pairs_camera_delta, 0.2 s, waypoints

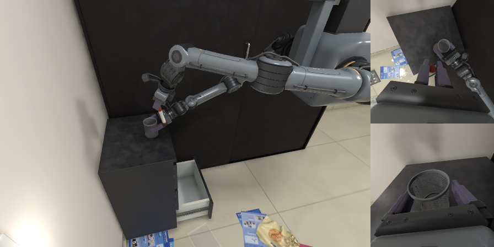R -210 12 1120, -85 50 -15, -44 -52 73, 93. L -126 -85 847, -39 49 78, 32 -72 61, 19. Base. Camera 733, 0 -81 -59

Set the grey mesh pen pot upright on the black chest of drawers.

R: position x=-3 y=+2 z=-1 rotation rx=+0.0 ry=+0.0 rz=-0.1 | L: position x=+1 y=+0 z=+0 grip=-19 | base forward=+0 left=+0 turn_left=+0.0
